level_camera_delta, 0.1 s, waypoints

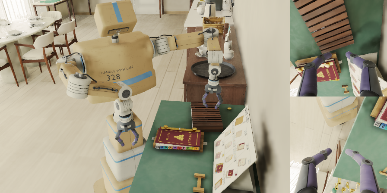R -138 871 1089, 0 100 0, 100 0 6, 36, tips 0 -27 146, 0 26 147. L 345 838 1362, -1 100 -1, 91 1 -41, 38, tips 0 27 146, 0 -27 147. Base. Camera 1007, -3 48 88, 100 6 0

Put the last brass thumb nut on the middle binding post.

R500500500500500500500t500499500i500501500 L570540570501432500501t500500500i500500500 B500500499
